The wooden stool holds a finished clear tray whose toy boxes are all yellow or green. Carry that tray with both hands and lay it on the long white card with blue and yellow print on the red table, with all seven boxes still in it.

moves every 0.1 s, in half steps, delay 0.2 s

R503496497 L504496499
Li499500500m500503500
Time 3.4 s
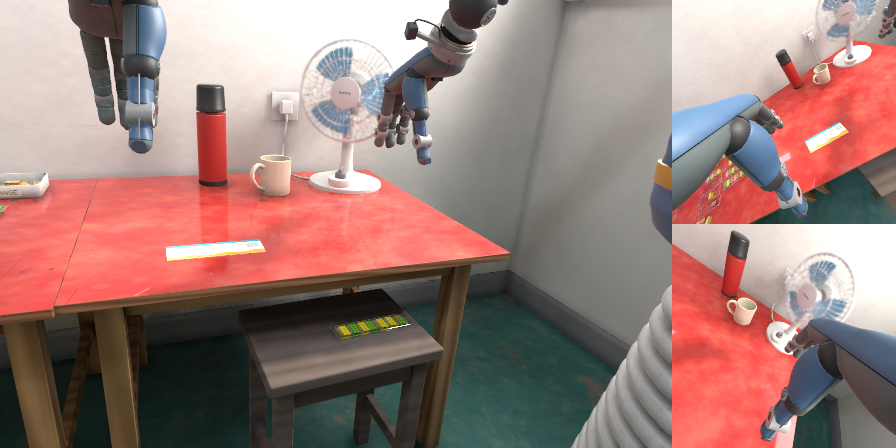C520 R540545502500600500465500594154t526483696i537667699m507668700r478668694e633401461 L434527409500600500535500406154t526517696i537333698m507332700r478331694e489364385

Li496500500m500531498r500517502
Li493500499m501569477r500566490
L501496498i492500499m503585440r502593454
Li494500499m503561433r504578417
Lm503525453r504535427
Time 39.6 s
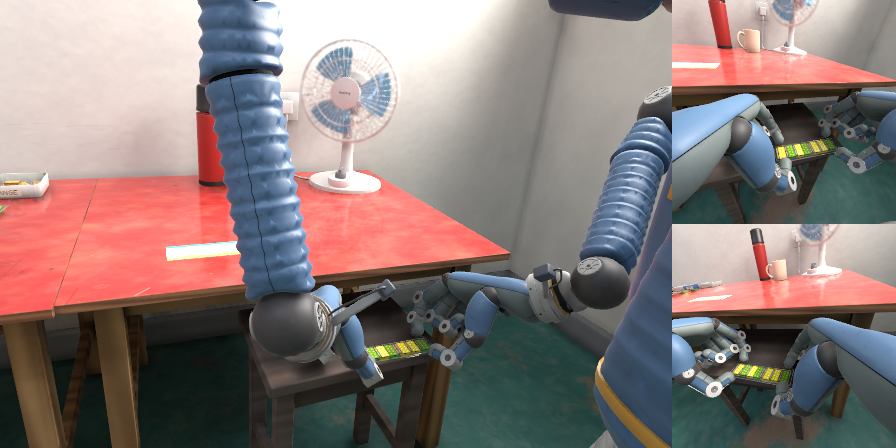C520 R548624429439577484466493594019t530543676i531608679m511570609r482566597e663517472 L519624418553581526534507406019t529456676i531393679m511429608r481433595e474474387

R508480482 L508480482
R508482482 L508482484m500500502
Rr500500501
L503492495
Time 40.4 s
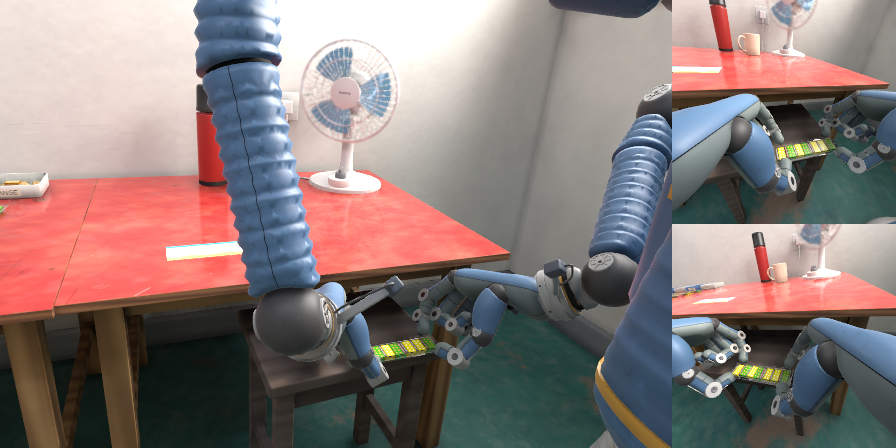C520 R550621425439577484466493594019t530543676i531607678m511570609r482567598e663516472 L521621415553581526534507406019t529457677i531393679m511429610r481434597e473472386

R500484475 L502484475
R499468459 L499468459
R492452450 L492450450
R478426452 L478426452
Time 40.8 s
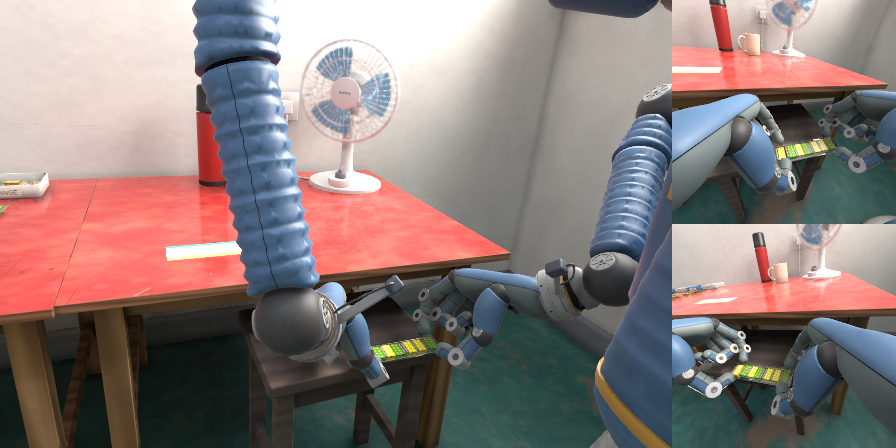C520 R550620424439577484466493594019t530543676i531607678m511570609r482567598e662516472 L521620413553581525534507406019t529457677i531393679m511429610r481434597e473471385

R463406457e460464495 L464406459
R449390467e456448498 L451390468
R442382471e454438498 L443382475
R433380479e454436497 L434380481500502498500t501496499m500500499
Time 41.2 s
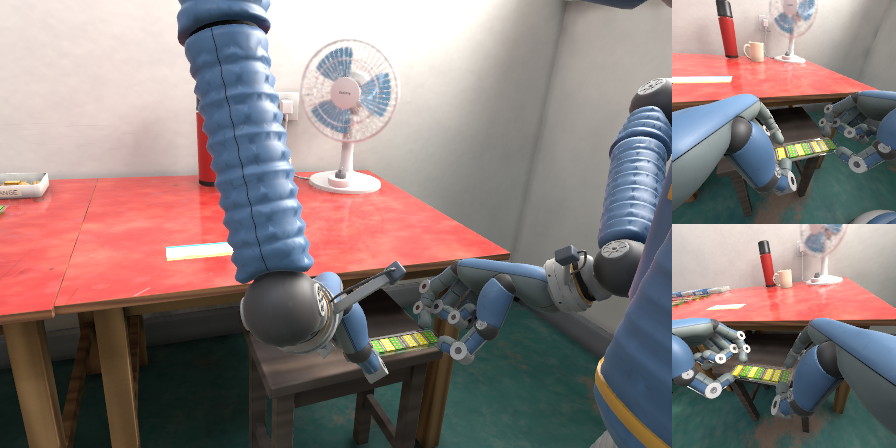C520 R546608415439577484467493594019t530543676i531607678m511570609r482567598e655511471 L516608405552581526535508407019t529457677i531393679m511429610r481434597e471457379

R425384487t500503499r500500499 L426384491r500500499
R413396504m500501499r500500498 L413396506m500500498r500499499
R400410522499498502500m500501498 L402412521
R392430538 L392432538500500498500r500499499
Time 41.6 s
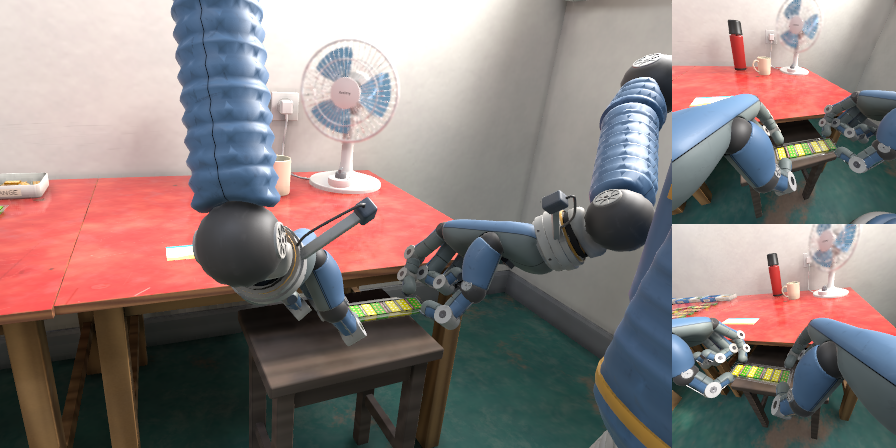C520 R534589412439578484467493594019t530543676i531607678m511570609r482567597e647500470 L505589402553581526534507406019t529457677i531393679m511429609r481434596e476436376

R387450551e471466488 L387452551498500499500
R386470564499498502500e472480486 L386470564498500499500
R386484574499498502500e474494484 L386484572
R387492578499498502500e471500480 L386492576498498500500
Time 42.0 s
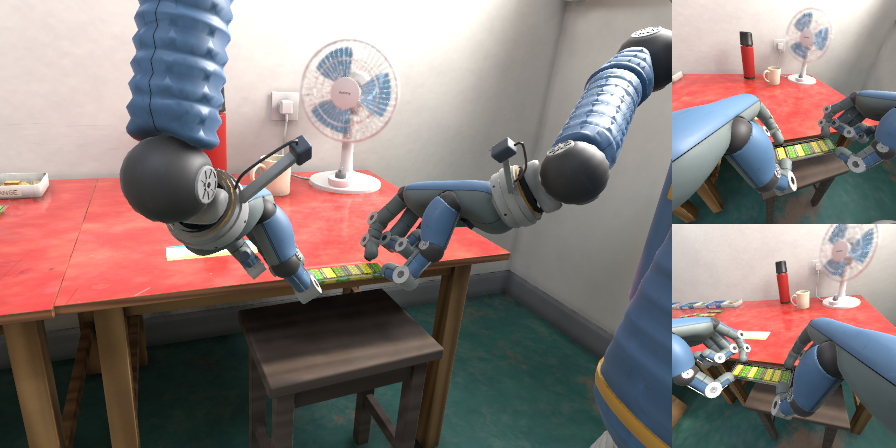C520 R519579417440578483466494594020t529543676i531607678m511571608r482567596e643493469 L490579407554581525534506406020t530457677i531393679m511429608r481433595e480429376

R389498580499500502500e465504475 L385498579
R390498582499500502500e456504469 L387500578499496502500
R390500582e450510463 L387500580
R393498579e447514457 L389500578
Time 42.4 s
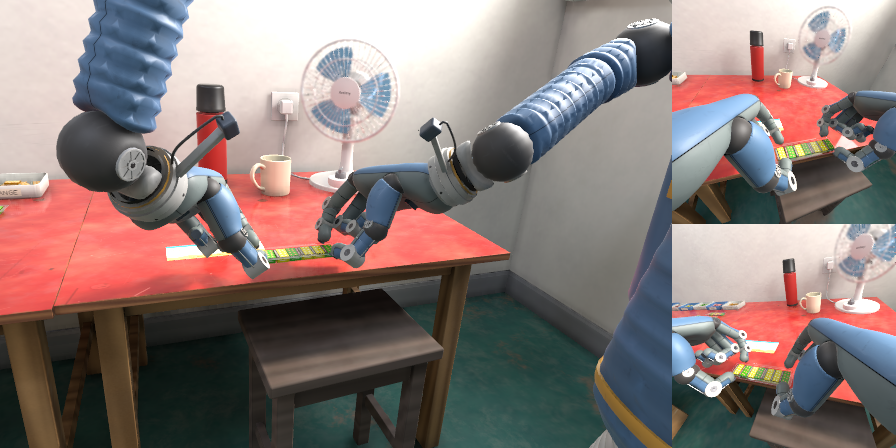C520 R499578429441578481464496593020t529543676i531607679m511571608r482567596e638491466 L470578418555580523534504406020t530457677i531393679m511429608r481433595e480431379

R399500575e441518450 L392498575501496504500
R407504567e444524447 L403502568
R420508560e446530447 L416506561
R436514550 L431512549
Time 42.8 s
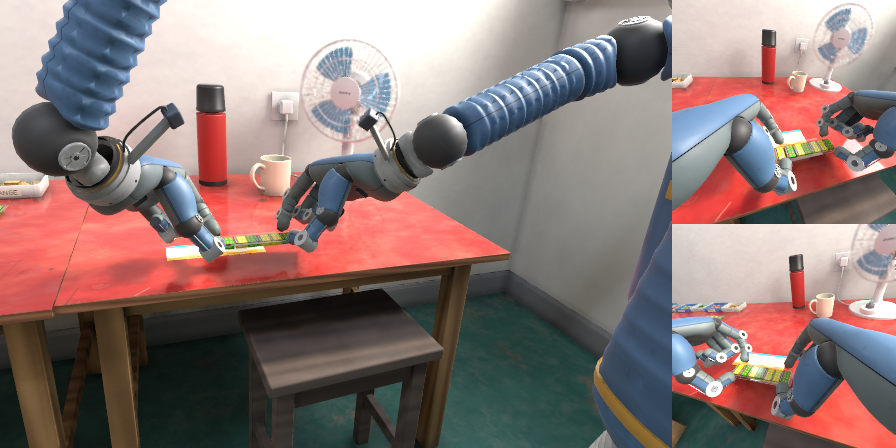C520 R478579443441578479463498593020t529543676i531607679m511571608r482567596e628491458 L450579432556580522534502406020t530457677i531393679m511429608r481433595e478442383

R452520540 L448518539
R468524528 L463520527
R480522519 L476518518
R492514510 L488512509
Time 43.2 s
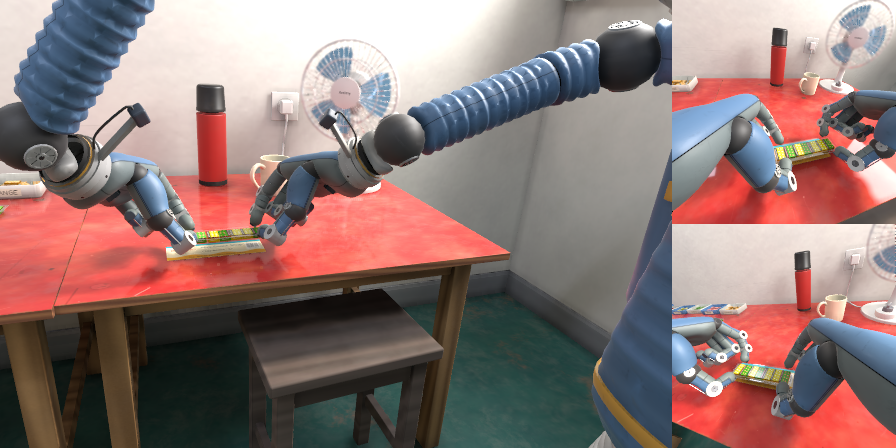C520 R467581451441578479463498593020t530543676i531607679m511571608r482567596e622494452 L439581440556580522534502406020t530457677i531393679m511429608r481433595e476449384

hold
hold
Rt500502500
Rm500500501r500500501
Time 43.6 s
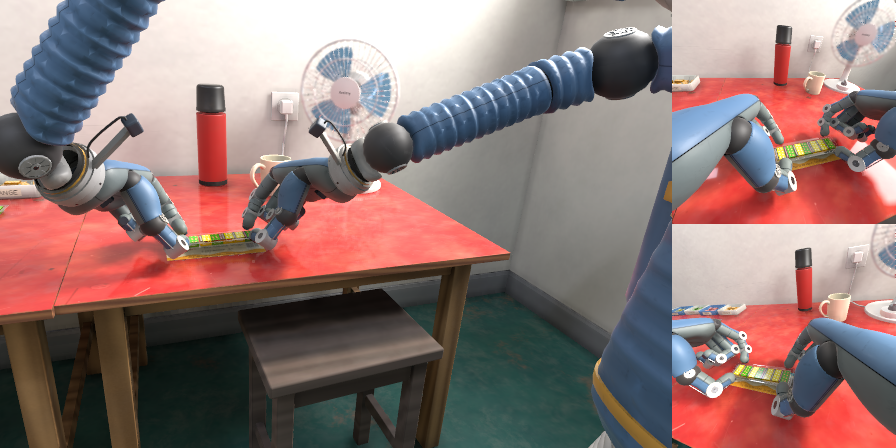C520 R464584453440578480464496593020t530543676i531607679m511571608r482567596e620496450 L435584442555581523535503406020t530457677i531393679m511429608r481433595e475453384

hold
Rt500502499m500500502
hold
R502502500 L502500500
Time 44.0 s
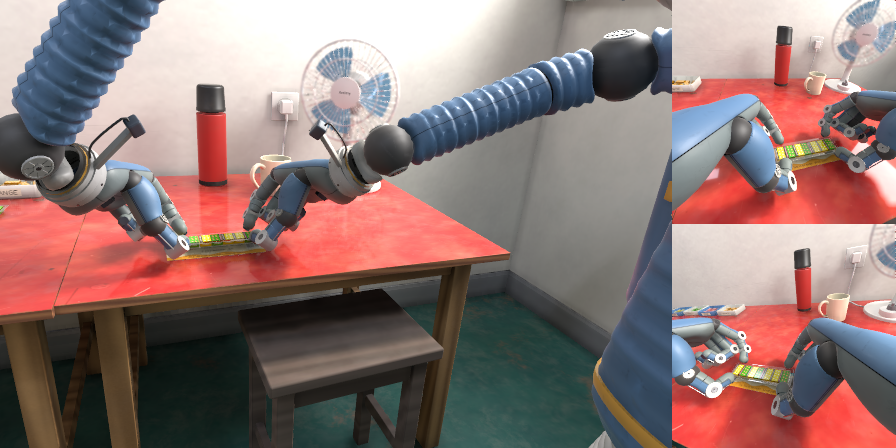C520 R464584453440577481465496593020t530543677i531607678m511571608r482567596e620497449 L435584442554581524535504407020t530457677i531393679m511429608r481433595e475453384

R502506500 L502504500
R502510500 L502508500
R504510499500500500500 L502510500
R504510499 L502508500
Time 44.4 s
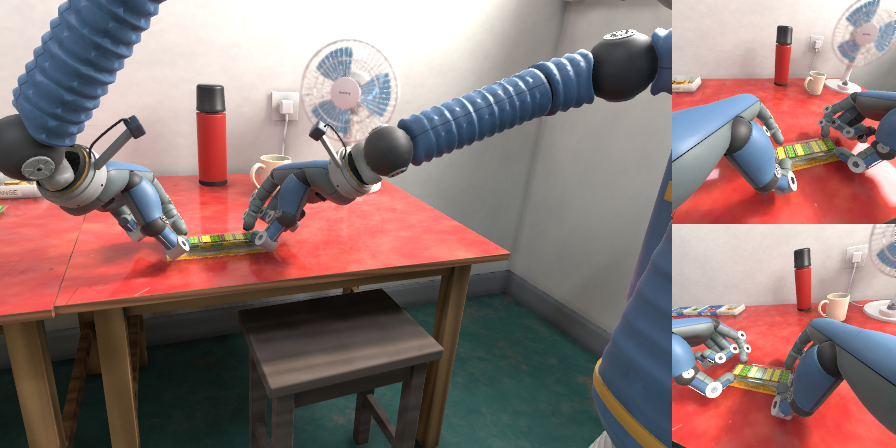C520 R464585453440578481465496593020t530543676i531607678m510571610r482567597e620497449 L435585442554581523535504407020t530457677i531393679m511429608r481433595e475453384

R504508499 L502506500
R504506499 L501504498
R504504499 L501504498
R504496499 L502494500
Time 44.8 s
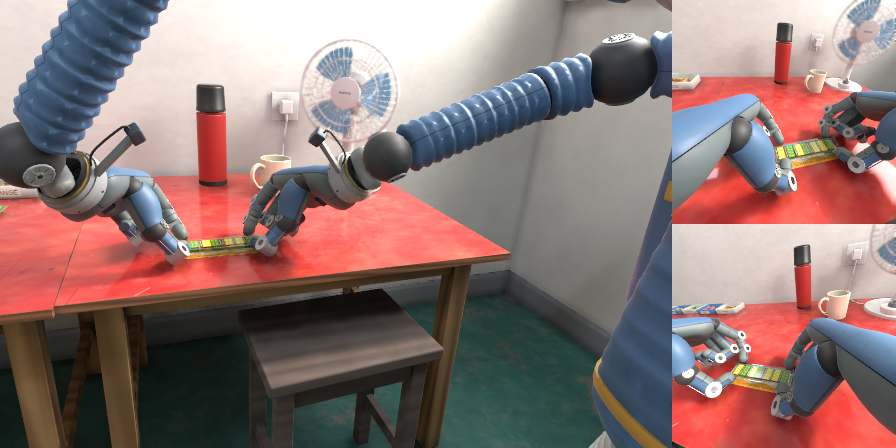C520 R464587453440578481465496593020t530543676i531607678m510571610r482567597e620499448 L435587443554581523535504406020t530457677i531393679m511429608r481433595e474456384

hold
R502494500
hold
hold
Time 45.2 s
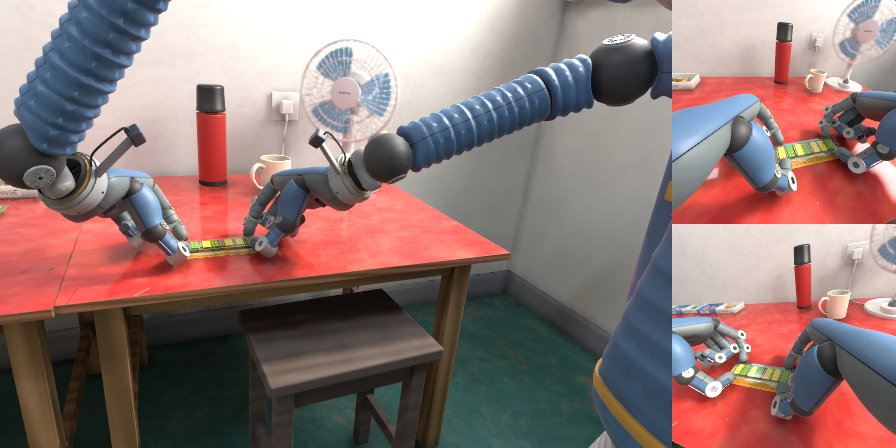C520 R464587453440578481465496593020t530543676i531607678m510571610r482567597e620499448 L435587443554581523535503407020t530457677i531393679m511429608r481433595e474456384

hold
Rr500500501 L503496497i500503499m500500499
Rt500501500i500499500 Lt500498499i500501499
Rt500499500i500501500r500500499 Lt500501500i500499500m500500501
Rt500498500i500502500r500500499 Lt500502500i500498500m500500501
Rt500497500i500503500 Lt500504500i500497500
Rt500494502i499505502m500500503r500499503 Lt500505500i499495500m500500501r500500501
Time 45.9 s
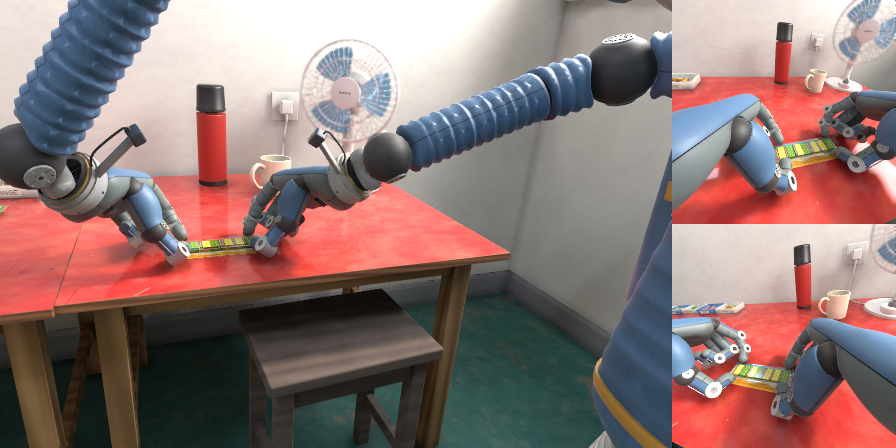C520 R464587453440578481465496593020t530543676i531607679m510571610r482567597e620499448 L435587442554581524535504407020t530456677i531392679m511429607r481433595e474455384

Rm500499506r500499506 Lt500505502i499496502m500501506r500502506
Rm500499507r500499507 Lm500501508r500502508
Ri500501500m500500506r500499506 Li500499501m500500508r500502508
R504488499m500500504r500499504 L502488500m500499505r500501505
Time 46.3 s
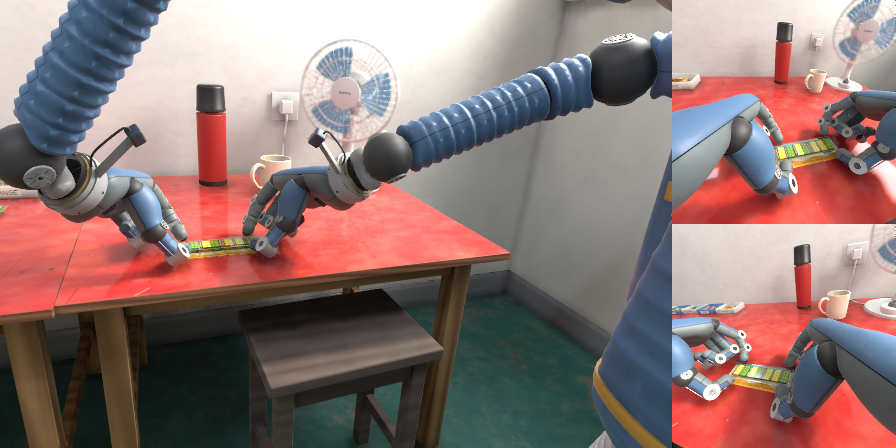C520 R464587454440578481465496593028t530538678i530612680m510570613r482566599e620499448 L435587442554581524535504407027t530462677i530388679m511430610r481433597e474456384

R504476499i500501501 L502474500i500499501m500500503
R505454497t498497509i496509516 L501452498t498503509i496491516m500500502
R507434494t497484520i497512518r500500501 L501432494t497517519i497488518r500500501
R521418483t500482517i499510512 L498416476t500518517i499490512
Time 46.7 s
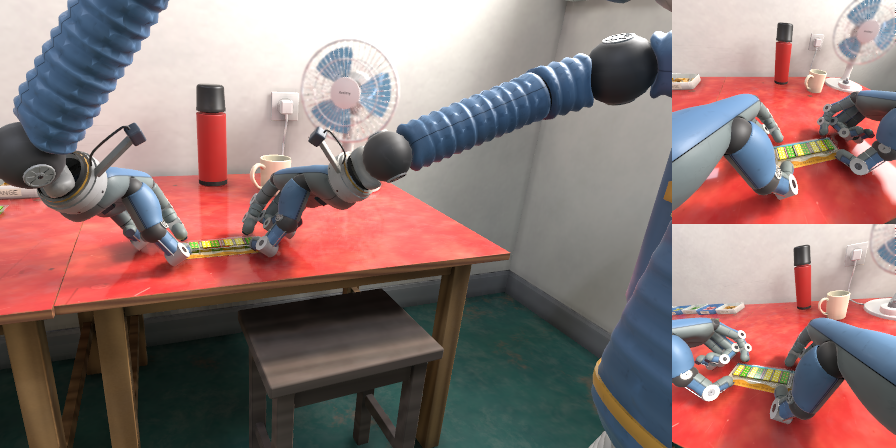C520 R464585454440577481465496594030t530536679i530614682m510570619r482564606e620497449 L435586442554581524535504407029t530463679i530386682m511430619r482436606e475453384

R540412468t500487509i500509505 L495410452t500513509i500491505
R559416453t499495502e530444538 L490414431t499505502
R568424447t500498500i499504501e536450539 L489422418
R566438447e535460533 L487436419
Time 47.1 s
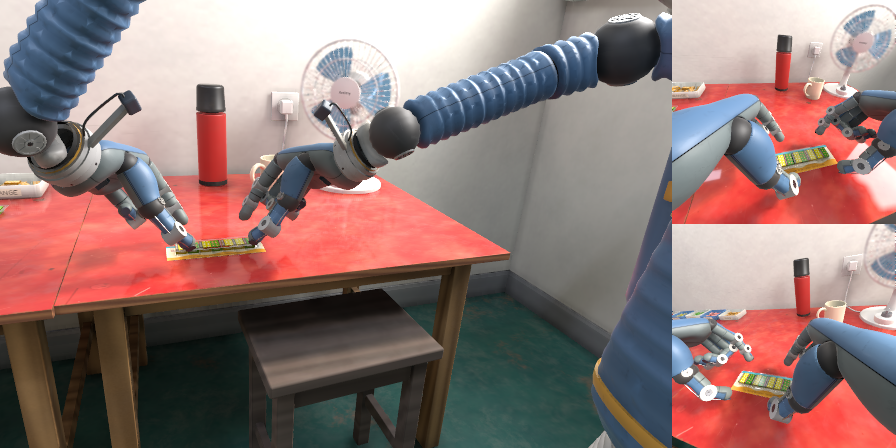C520 R467575452439577481465496594054t529519698i527628699m510570619r482564607e622489453 L435575439553581524536504407054t529481698i527372699m511430619r482436606e477445383

R557448454t499500500e529466526 L489448429t499500500
R545462463e521476518 L492460442
R533472474 L494470458
R523482482 L498478474
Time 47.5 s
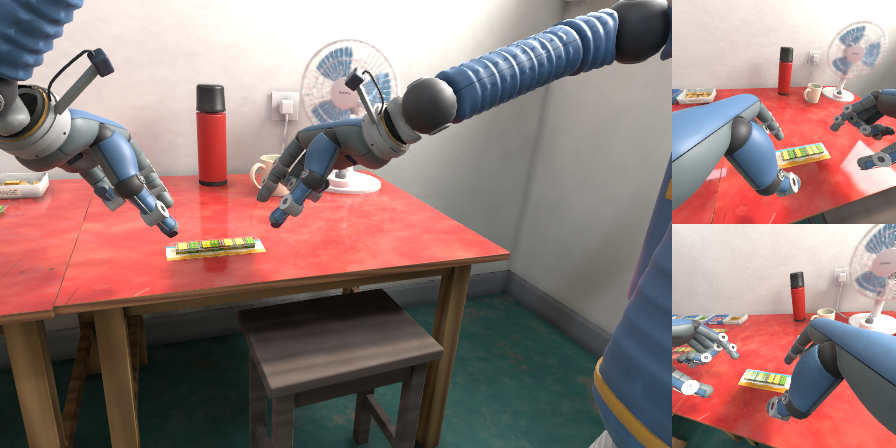C520 R478562443439577482466495594057t528517698i526632700m510570619r482564607e630480461 L432563425553581524536504407058t526482698i527368700m511430619r482436606e476434375

R512488491
hold
hold
hold
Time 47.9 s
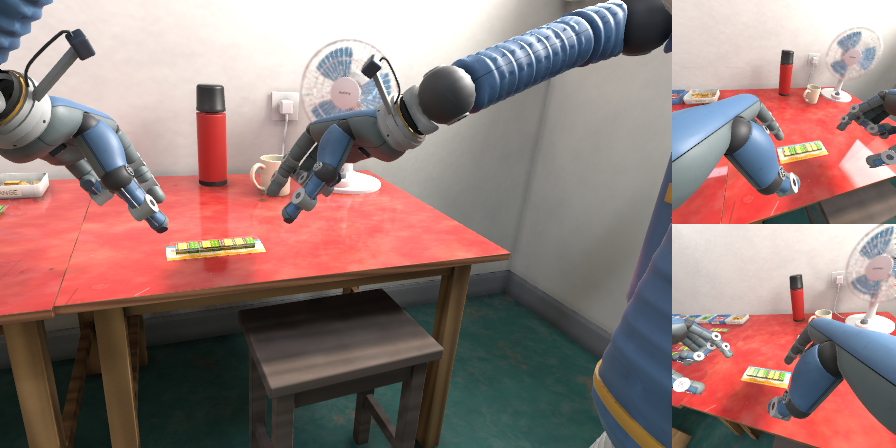C520 R481560440439577481465495594057t527518698i526632700m510570619r482564607e631478462 L432560421554581524536504407057t526482698i527368700m511430619r482436606e476433374

hold
hold
hold
hold
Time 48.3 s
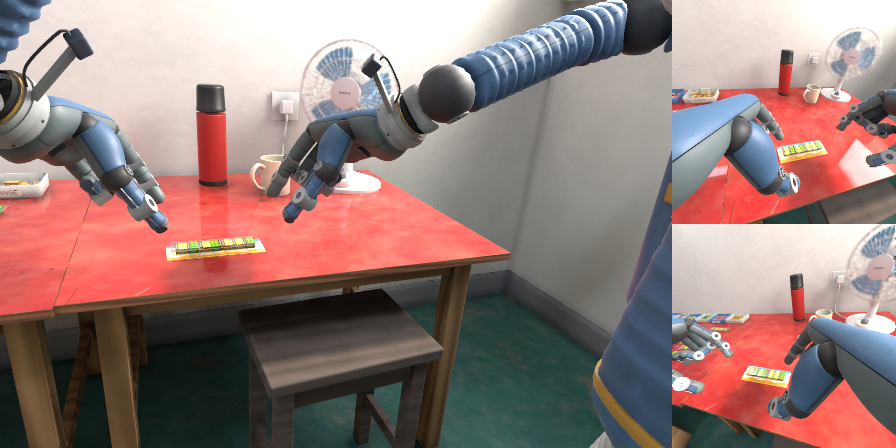C520 R481560440440578481465496593057t527518698i526632700m510570619r482564607e631478462 L432560421554581524535504407057t526482698i527368700m511430619r482436606e476433374

hold
hold
hold
hold
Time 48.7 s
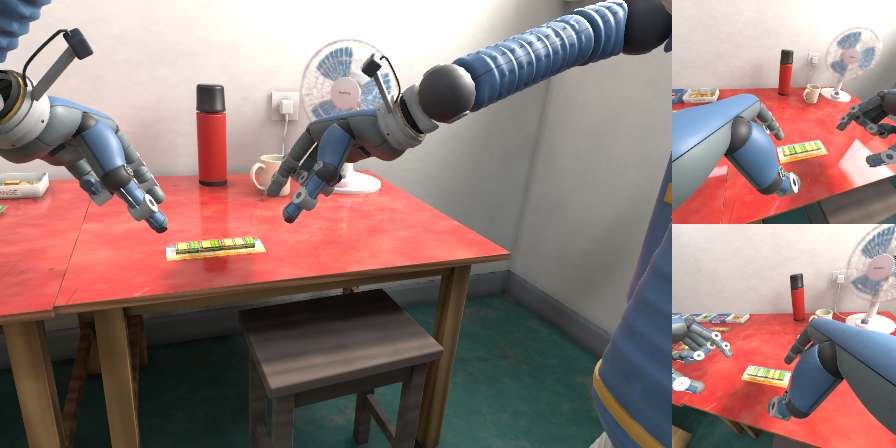C520 R481560440440578481465496593057t527518698i526632700m510570619r482564607e631478462 L432560421554581524535504407057t526482698i527368700m511430619r482436606e476433374

hold
hold
hold
hold
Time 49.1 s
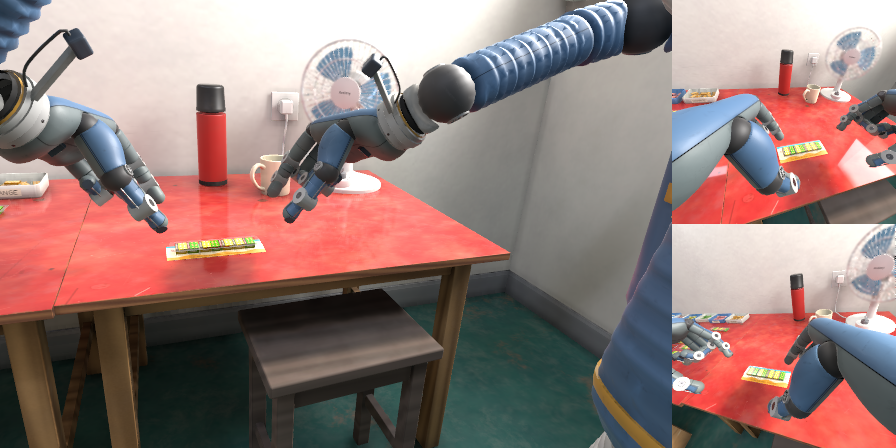C520 R481560440440578481465496593057t527518698i526632700m510570619r482564607e631478462 L432560421554581524535504407057t526482698i527368700m511430619r482436606e476433374

done
